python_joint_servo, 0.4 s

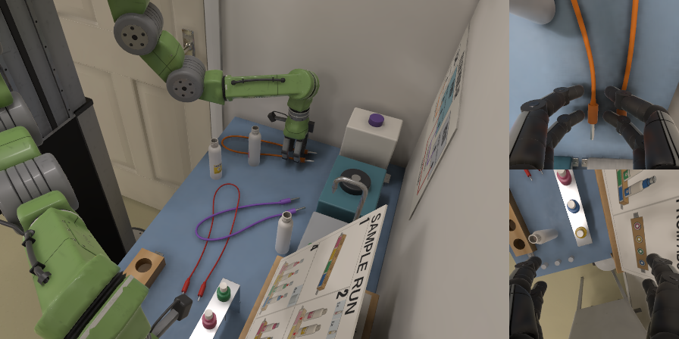R joints 27 13 61 43 116 156 100, 539 -416 276, 5 3 -100, 97 -22 4, 126, tips 18 -74 147, 18 74 147, -18 74 147, -18 -74 147. L joints 24 5 19 72 39 -116 -72, 475 369 28, 3 0 -100, -5 100 0, 24, tips 18 20 147, 18 -20 147, -18 -20 147, -18 20 147. Torso joints 806. Base. Camera 710 -512 867, -27 65 -71, 91 41 3
right.servo_j([0.473, 0.235, 1.071, 0.748, 2.033, 2.721, 1.748])
right.gripper.move(0.126)
right.move_thumb(0.018, -0.074, 0.147)
right.move_index(0.018, 0.074, 0.147)
right.move_middle(-0.018, 0.074, 0.147)
right.move_ring(-0.018, -0.074, 0.147)
left.servo_j([0.416, 0.081, 0.337, 1.255, 0.680, -2.018, -1.261])
left.gripper.move(0.024)
left.move_thumb(0.018, 0.020, 0.147)
left.move_index(0.018, -0.020, 0.147)
left.move_middle(-0.018, -0.020, 0.147)
left.move_ring(-0.018, 0.020, 0.147)
torso.move(0.806)
base.move(0.000, 0.000, 0.000)

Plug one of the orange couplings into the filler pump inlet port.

right.servo_j([0.473, 0.235, 1.069, 0.748, 2.033, 2.720, 1.748])
left.servo_j([0.418, 0.088, 0.309, 1.240, 0.651, -1.953, -1.303])
left.gripper.move(0.025)
left.move_thumb(0.018, 0.021, 0.147)
